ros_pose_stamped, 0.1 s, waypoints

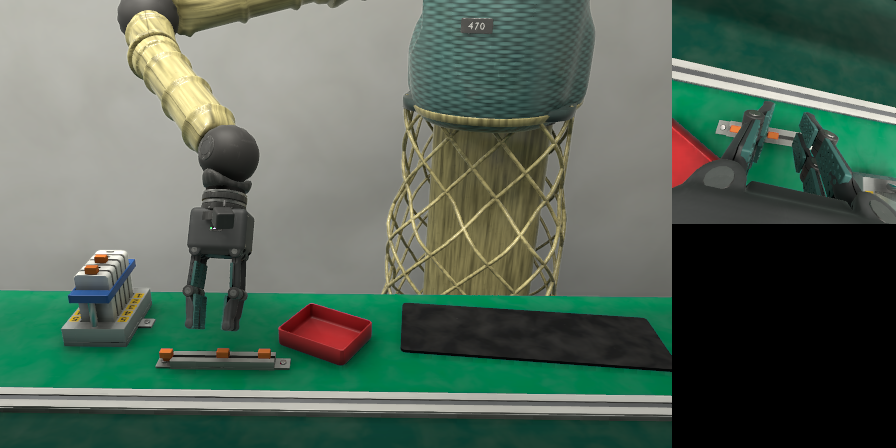R 821 -214 831, 52 16 -84, 29 -96 0, 36. Base. Camera 1420 215 1257, -86 -36 -37, -38 92 0
pose: {position: {x: 0.8208, y: -0.2140, z: 0.8309}, orientation: {x: -0.949, y: -0.138, z: -0.281, w: 0.043}}
gripper: {position: 0.0359}
base: {forward: 0.0000, left: 0.0000, turn_left: 0.000}

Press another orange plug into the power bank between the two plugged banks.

pose: {position: {x: 0.8214, y: -0.2045, z: 0.8234}, orientation: {x: -0.941, y: -0.166, z: -0.291, w: 0.050}}
base: {forward: -0.0001, left: 0.0000, turn_left: -0.001}
